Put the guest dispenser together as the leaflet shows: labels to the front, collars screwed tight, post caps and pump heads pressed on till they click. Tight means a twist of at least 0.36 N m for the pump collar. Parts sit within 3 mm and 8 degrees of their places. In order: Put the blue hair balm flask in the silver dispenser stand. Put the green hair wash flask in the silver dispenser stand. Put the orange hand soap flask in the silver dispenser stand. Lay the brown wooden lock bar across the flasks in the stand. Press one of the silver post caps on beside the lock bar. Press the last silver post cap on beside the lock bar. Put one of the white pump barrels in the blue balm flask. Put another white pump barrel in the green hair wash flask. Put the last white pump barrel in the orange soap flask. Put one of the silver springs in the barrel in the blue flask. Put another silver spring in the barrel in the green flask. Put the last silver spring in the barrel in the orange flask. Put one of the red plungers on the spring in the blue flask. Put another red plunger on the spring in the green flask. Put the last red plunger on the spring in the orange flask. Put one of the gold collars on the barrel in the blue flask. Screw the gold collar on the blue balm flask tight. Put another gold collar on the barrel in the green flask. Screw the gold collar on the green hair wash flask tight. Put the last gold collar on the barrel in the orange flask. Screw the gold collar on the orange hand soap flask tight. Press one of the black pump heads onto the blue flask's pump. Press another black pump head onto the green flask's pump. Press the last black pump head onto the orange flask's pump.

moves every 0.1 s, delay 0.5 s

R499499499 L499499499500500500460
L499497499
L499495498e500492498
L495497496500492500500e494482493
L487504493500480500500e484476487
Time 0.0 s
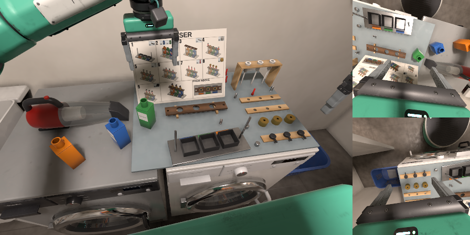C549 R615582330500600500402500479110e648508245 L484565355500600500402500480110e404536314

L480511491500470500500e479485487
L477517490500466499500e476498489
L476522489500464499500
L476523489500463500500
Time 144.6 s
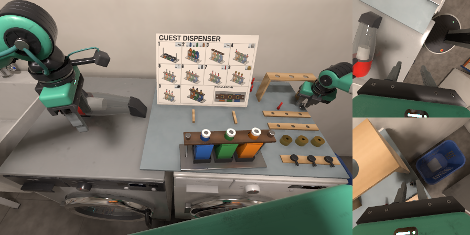C549 R643632386516593532589500455026e655558280 L442581318500600500522500403054e358539279

hold
hold
hold
hold
R499496499
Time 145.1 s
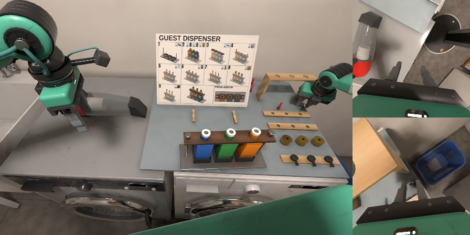C549 R643633386516593532589500455026e655558280 L442581318500600500522500403054e358539279

R498491497500501500500
R489480491500508500500
R479470484500517500500
R471464478500523499500
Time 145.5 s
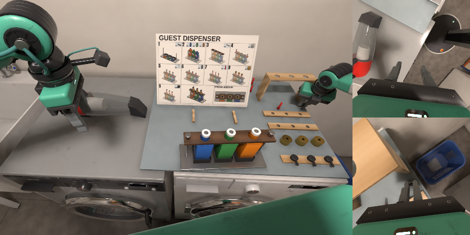C549 R643633386516593532589500455010e655558280 L442581318500600500522500403054e358539280

R468464475500526499500
R466465474500528500500
R466465474500529500500
R465465473499529500500
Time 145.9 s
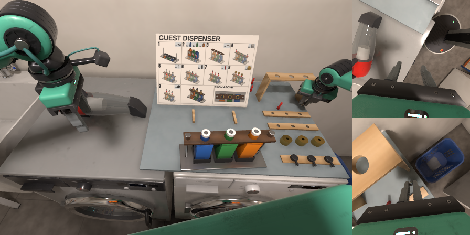C549 R640627384518593531585501448010e655558279 L442581318499600500522500403054e357539279

R464465473499529500500
R463467472499529500500
R462469471499530500500e490493523
R460473469499532500500e488492525
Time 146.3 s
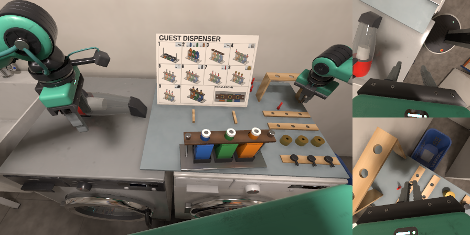C549 R628613374529593523560501420010e655557278 L442581318500600500522500403054e358539280

R459476468499533500500e487491526
R462483471499530500500e488485522
R465487474499526500500e489477518
R467489474499526500500e489477516
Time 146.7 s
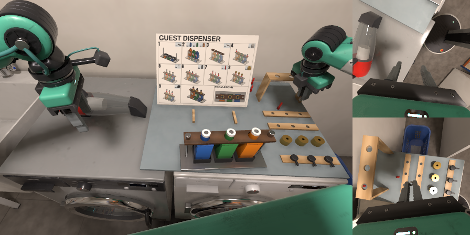C549 R613599362535593509522501402010e653556284 L442581318499600500522500403054e358539280

R462491470500530500500e489483516
R456494467500534500500
R452497465499536500500
R451498465499537501500
